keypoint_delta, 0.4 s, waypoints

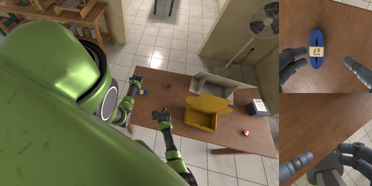R 170 929 261, 33 94 -1, 69 -25 -68, 40, tips 0 -29 129, 12 27 130, -12 28 130. L -3 931 595, 2 100 7, 13 -7 99, 65, tips 0 42 141, 12 -40 142, -12 -41 142. Base. Camera 1810, 0 88 48, 100 0 0

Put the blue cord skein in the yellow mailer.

R500500500497501503503499497t500500499i500500500m500501500 L527561487494507489496495479t500500501i500500500m500500500 B500500500
